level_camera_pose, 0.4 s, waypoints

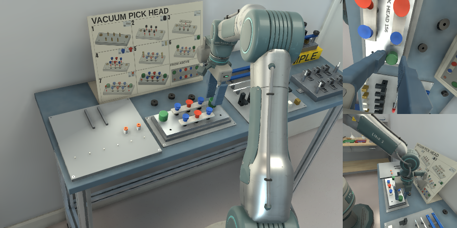R 223 778 963, 2 100 0, -37 1 93, 34. Camera 824, 7 67 74, 99 -11 0
R556694491502600500463501593034

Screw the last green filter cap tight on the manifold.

R553693488501600501405501530034
